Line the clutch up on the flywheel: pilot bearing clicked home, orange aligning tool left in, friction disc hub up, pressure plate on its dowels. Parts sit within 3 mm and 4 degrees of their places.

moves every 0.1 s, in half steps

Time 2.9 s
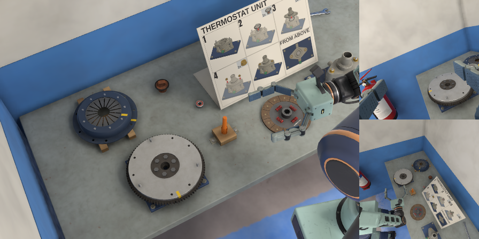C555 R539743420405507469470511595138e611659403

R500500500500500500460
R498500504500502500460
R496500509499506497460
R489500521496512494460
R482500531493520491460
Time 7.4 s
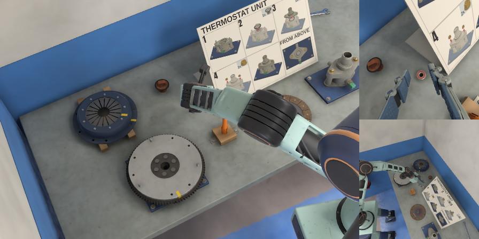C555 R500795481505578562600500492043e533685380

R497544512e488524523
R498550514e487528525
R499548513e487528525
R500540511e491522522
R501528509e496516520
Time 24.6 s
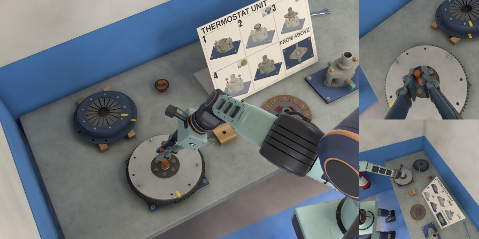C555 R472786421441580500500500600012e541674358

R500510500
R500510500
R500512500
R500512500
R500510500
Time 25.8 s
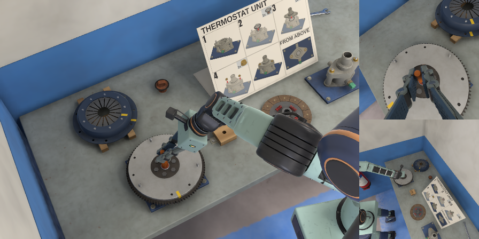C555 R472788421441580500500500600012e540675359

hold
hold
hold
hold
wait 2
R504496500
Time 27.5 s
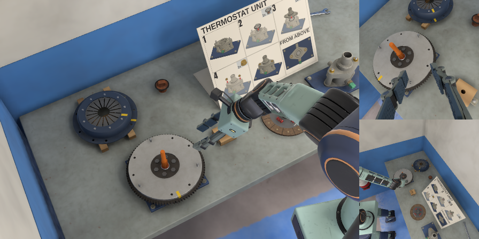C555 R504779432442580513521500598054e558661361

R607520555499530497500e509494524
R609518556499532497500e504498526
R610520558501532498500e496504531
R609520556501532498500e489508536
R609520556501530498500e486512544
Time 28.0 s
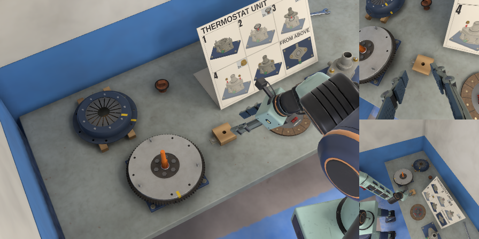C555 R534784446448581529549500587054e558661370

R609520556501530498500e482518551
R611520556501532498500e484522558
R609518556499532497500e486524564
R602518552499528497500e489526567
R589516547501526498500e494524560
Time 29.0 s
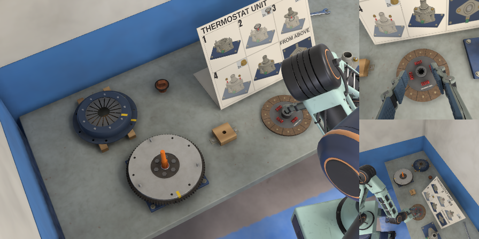C555 R577791467465581547580500561054e555671396

hold
hold
R497506501
R496516505
R492530509
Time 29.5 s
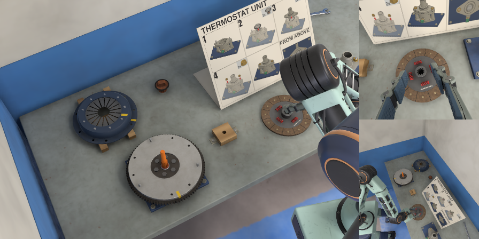C555 R576793468465581547580500561054e554672398

R488542512
R487548514
R488546512e472546534
R492538509e476542526
R495528507
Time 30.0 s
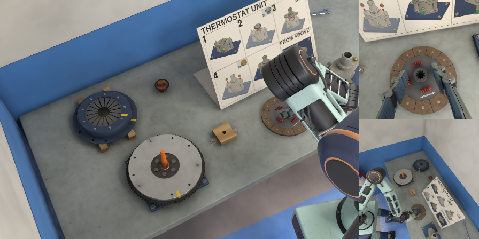C555 R573805471465581546580500561054e547683407

R497518503
R497510501
R499504502
R499504502
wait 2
R499504502500500500490
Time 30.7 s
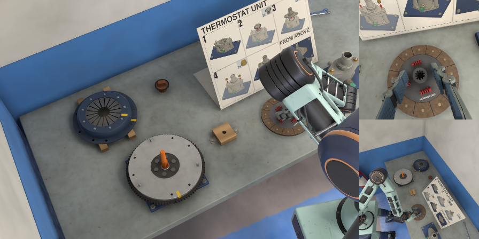C555 R573807471465581547580500561054e546686409

R499504502500500500490
R499504502500502500468
hold
hold
hold
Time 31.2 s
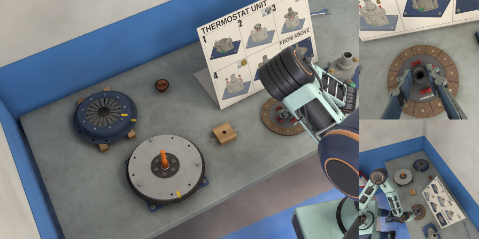C555 R573808472464581547580500560033e547686409

R500502500
hold
Re512490503
Re538468508
Re558456512
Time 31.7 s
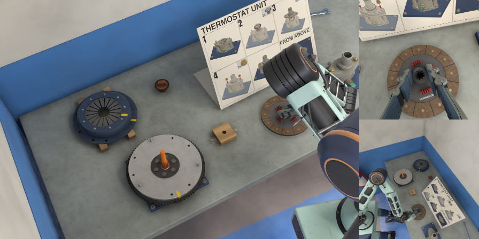C555 R573808472465581547580500560033e550683410

Re564456512
Re563462510
Re561468509
R502502501e561472511
Re557476509
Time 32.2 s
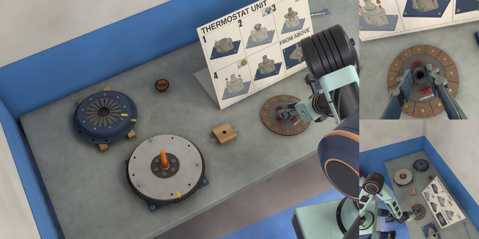C555 R573808472465581547580500560033e568673412

hold
R502498501
R500492500
R500482500
R492464499500498500500
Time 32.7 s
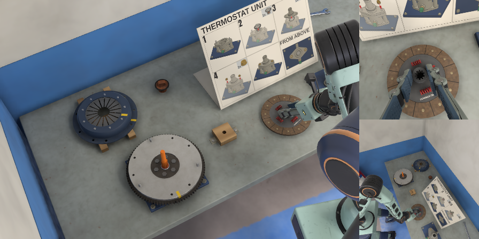C555 R573806471465581547580500560033e573670411

R485452494500494500500
R472438484502490501500
R457430477502488501500
R442428468502484501500
R429430463501478503500
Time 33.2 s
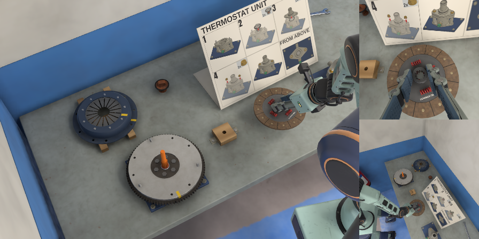C555 R563790467461582543573499568033e583657393

R420430459501474503500
R412430456499472502500
R411432453499474502500
R411432453501472503500
R409434452501472503500
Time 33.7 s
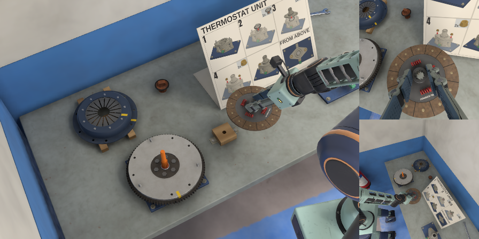C555 R542774456452582533557500582033e594651376

R408440452499472502500
R407450449499472502500
R405464448501472503500
R403480447501474503500
R399492446499472502500
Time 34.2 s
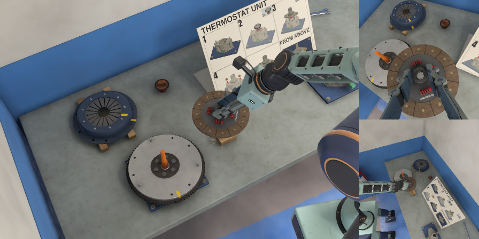C555 R514762442445581518531500595033e593651373

R397502445499472502500
R399508446499474502500
R398512443501474503500
R403514447502474501500
R413516454500478500500
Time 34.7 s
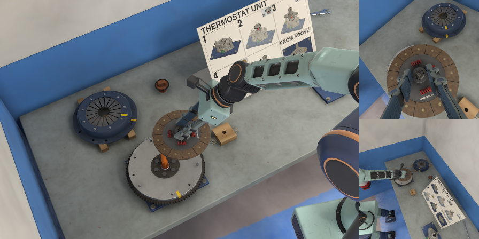C555 R485765427442582503505500600033e578654378

R429516463499482502500
R447512471501486503500
R463510480501490503500
R479508489499494502500
R494506498
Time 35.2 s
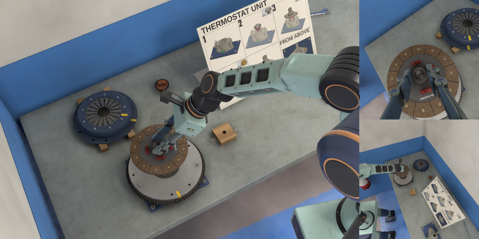C555 R471769419442581496492500600033e568659381

hold
R502498501
hold
hold
R504498502
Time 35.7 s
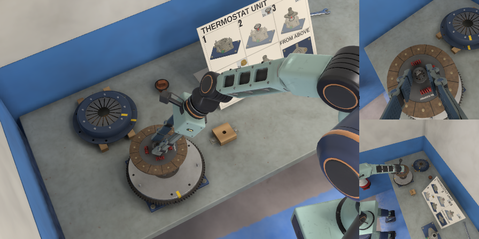C555 R471770420442581496493500600033e568659382

R506500502
R509502504
R511504505
R509504504
R506506502
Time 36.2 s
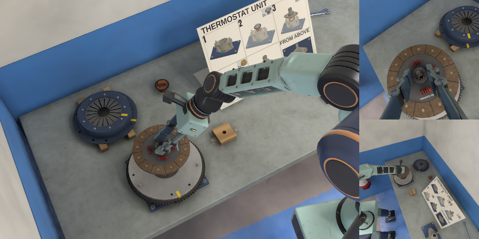C555 R473771421442581496493500600033e568659383

R504510502
R504514502
R502518501
R500522500
R501530498
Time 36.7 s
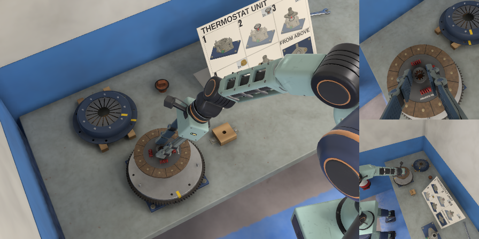C555 R473777421442581495493500600033e566661385

R502534501
R502536501e480514515
R503532499e481512514
R503524499e489510510
R504512502
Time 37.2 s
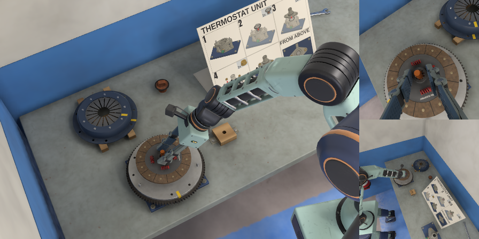C555 R473787421442581496493500600033e561664389

R503502499
R501498498
hold
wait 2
R501498498
R501502498
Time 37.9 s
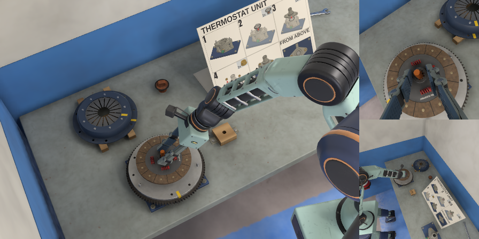C555 R473787421442581496493500600033e561664390

R501504498
R503502499
R501500498
R497498497
R496498498
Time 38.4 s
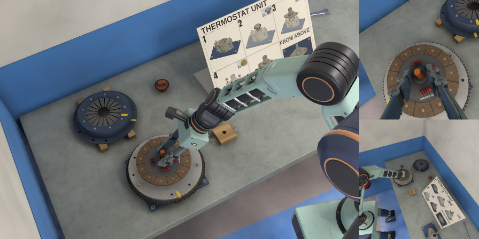C555 R473788420442581496493500600033e561665390

R498498504
R504500502
R507500499
R508500501
hold
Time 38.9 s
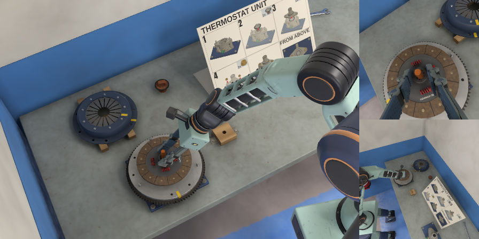C555 R473788421441581496493500600033e561665391

hold
R499502502
R498506499
R498510499
R499514497
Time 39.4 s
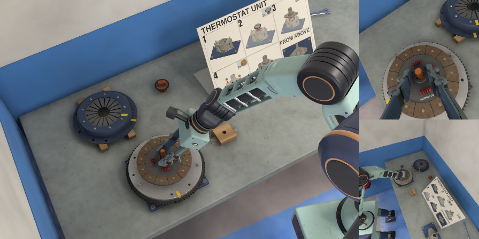C555 R473788421441581496493500600033e561665391

R500518500
R500522500
R500498500
hold
R498498499500500500500
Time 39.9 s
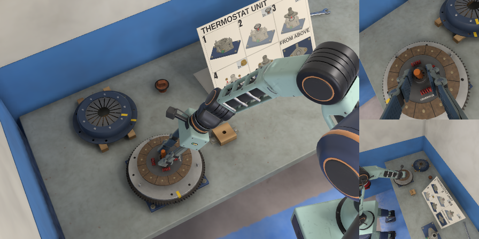C555 R473789421442581495493500600033e561665391

hold
hold
hold
R502498501
R502502501
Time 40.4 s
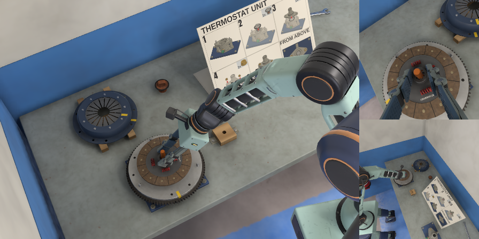C555 R473789421442581496493500600033e561665391

R502506501
R500506500
R501506498
R503508499
R503508499
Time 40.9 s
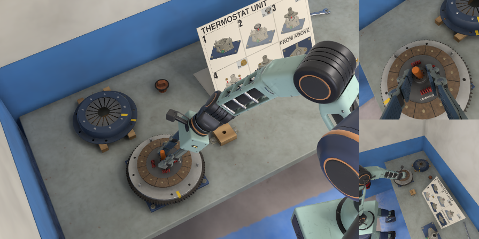C555 R473792421441581496493500600033e560666393

R502508501
R502508501
R500506500
R501506498
R503506499
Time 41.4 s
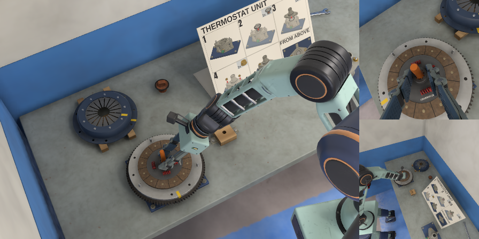C555 R473794421441581496493500600033e559668394

R502504501
R502502501
hold
hold
R500500500501500498515
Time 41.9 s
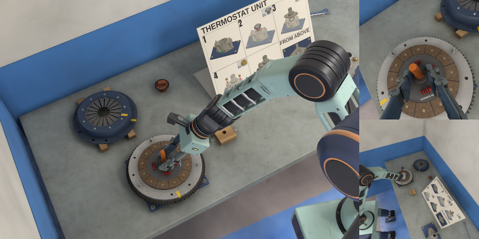C555 R473795421441581495493500600033e558668395

hold
hold
hold
R503502499
R506496501
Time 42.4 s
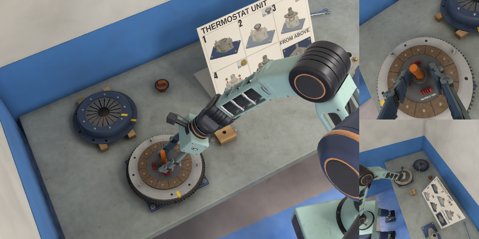C555 R473795421442581496493500600048e558668395

R511490500
R519476502
R527462503500498500500
R533450503500496500500
R536448507501494498537
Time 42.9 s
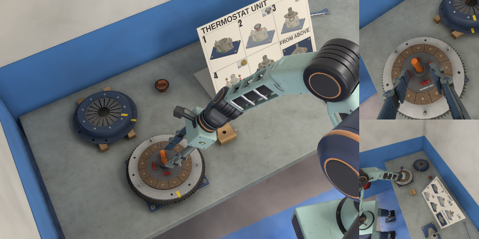C555 R479787421442581495492500600048e565663390

R532454512502486496500
R525466517502476494500
R516480524503466493500
R508492527504458491500
R503500529504454491500
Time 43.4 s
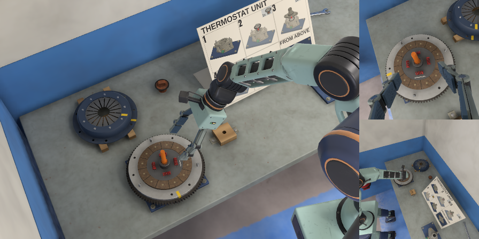C555 R485778426449584483466498594085e567662391

R500502530507452490500
R499502532508452491500
R500504530508452491500
R499504532510452491500
R499504532512452492500
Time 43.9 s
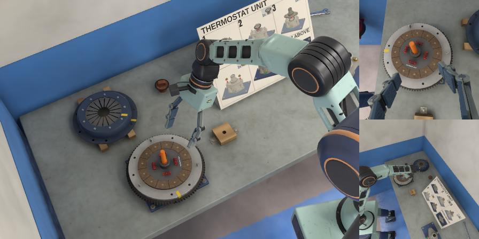C555 R486779435469590470427497569085e558671400

R500502530512452492500
R498502530512454492500
R499504532515454496500
R499504532514452497500
R499502532516452498500
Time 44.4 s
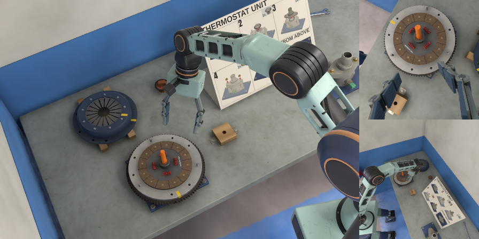C555 R486780444488595472404496528085e551680406

R498502534516454498500
R498502534517454501500
R498504534516452503500
R499502532515452504500e492506499
R499502532515454504500
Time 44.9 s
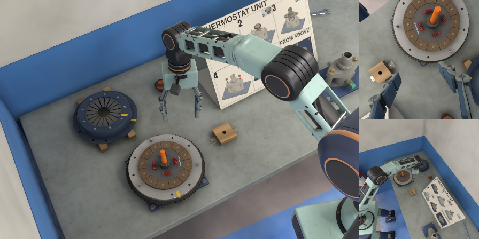C555 R486780454498599484402494481085e548684407

R497502532517456507500
R497502532514456508500
R500500526512462507500
R499502522510470507500
R498500514507480505500
